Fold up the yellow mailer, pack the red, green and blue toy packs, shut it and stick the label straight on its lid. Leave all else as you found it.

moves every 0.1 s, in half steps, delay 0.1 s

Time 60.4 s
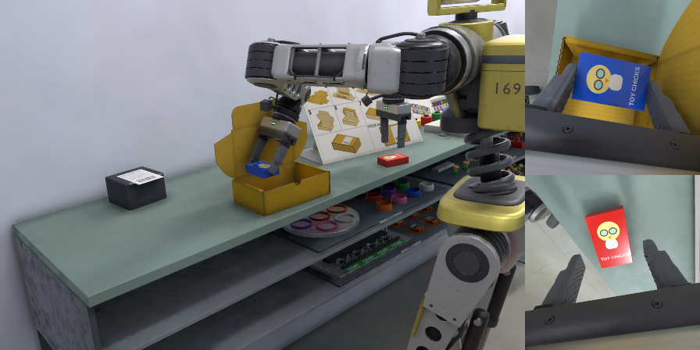C518 R592611630500600500461500592069e662539634 L492603561454582466442500581078e501533514

L497564497e506532507
L500566500e511532514
L500558500
L500540500
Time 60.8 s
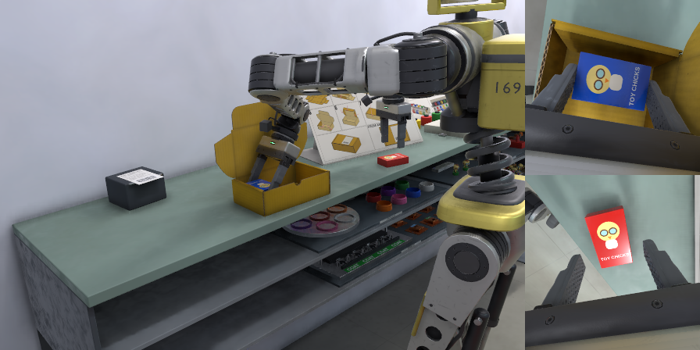C518 R592611630500600500461500592069e662539634 L492616560454582466441501581078e502540515

L500522500
L500508502
L500502500500500500510
L500500500500500500509
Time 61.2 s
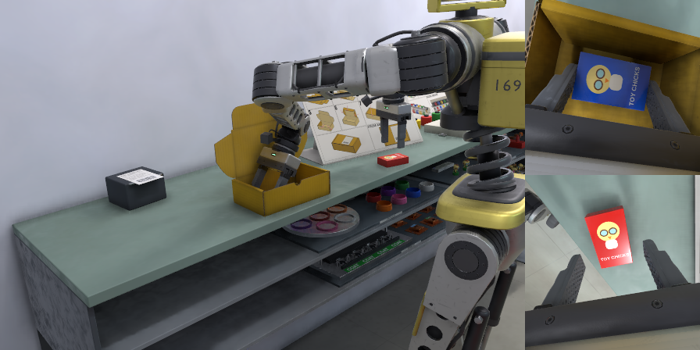C518 R592611630500600500461500592069e662538634 L492622560454582466441500581078e504543516

hold
hold
L500496500
L500470500
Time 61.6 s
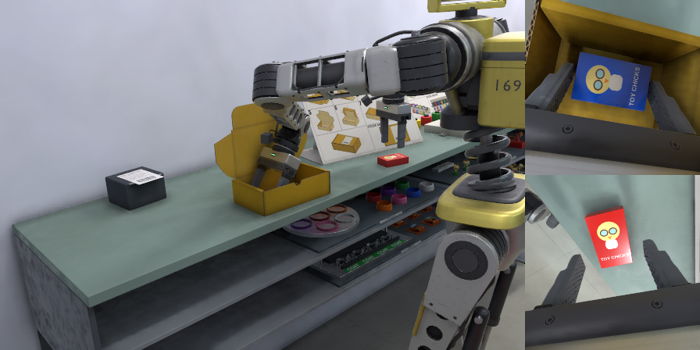C518 R592611630500600500461500592069e662538634 L492622560454582466441500581087e504544516

L500442498
L503416495500504498500
Re500500502 L508406488501512494500e479436470
L518430470501530485500
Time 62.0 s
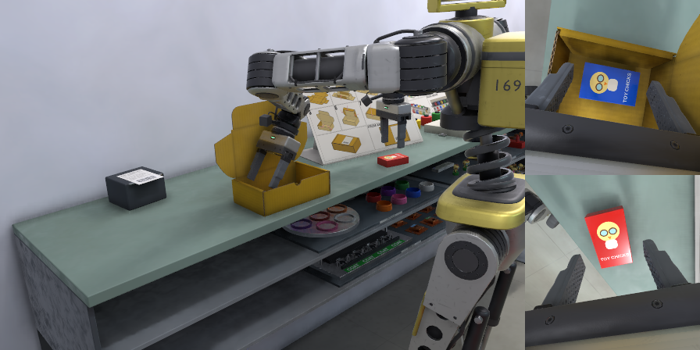C518 R592611630500600500461500592069e662538634 L492608559454583467443501582087e501537513

L528464449499546476500
L534484441498554470500
L536490441498556470493
L536490441500556469500
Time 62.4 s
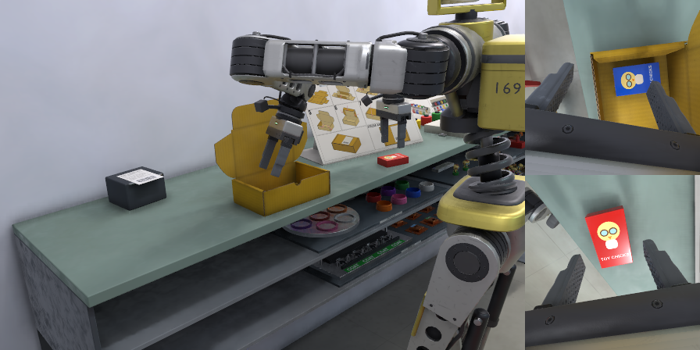C518 R592611630500600500461500592069e662538634 L498600549461590482476508597087e495528498

L536488441500556469500e487486401
Re498502500 L538488439498556470493e493488403
L540488438498556470500e502494405
L540488438500556469493e510498406
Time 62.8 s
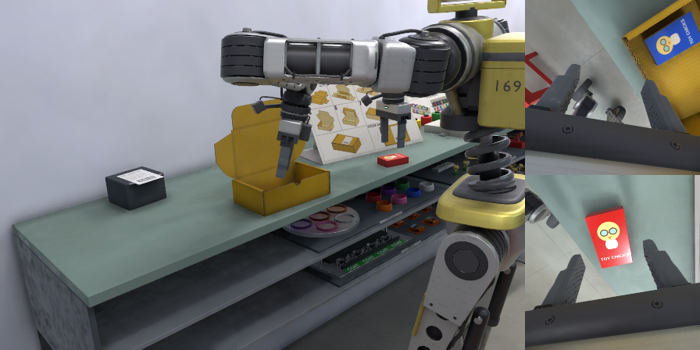C518 R592611630500600500461500592069e662538634 L507597536478597496520509598073e492525477

L538486441500554471500e513504409
L532488448499546476494e515504427
L524492460498536480500e513502446
L514496479497520488500e507506474
